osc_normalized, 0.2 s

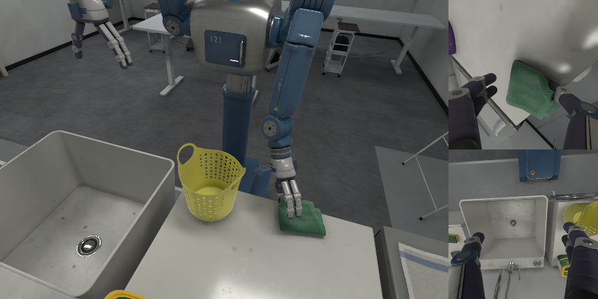R 547 -225 392, 0 0 -100, 0 100 0, 126, tips 0 -75 146, 12 74 147, -12 74 147. L 588 336 56, 45 34 -83, -77 -33 -55, 88, tips 0 53 146, 12 -52 147, -12 -52 147. Camera 1067 277 650, -72 -21 -66, -31 95 4

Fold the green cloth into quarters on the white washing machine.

[0.000, 0.000, 0.000, 0.000, 0.000, 0.000, -1.00, 0.000, 0.000, 0.000, 0.000, 0.000, 0.000, 0.000, 0.000, 0.000, -0.028, 0.025, 0.000, 0.019, -0.003, 0.022, -0.40, 0.000, 0.000, 0.000, 0.000, 0.000, 0.000, 0.000, 0.000, 0.000]
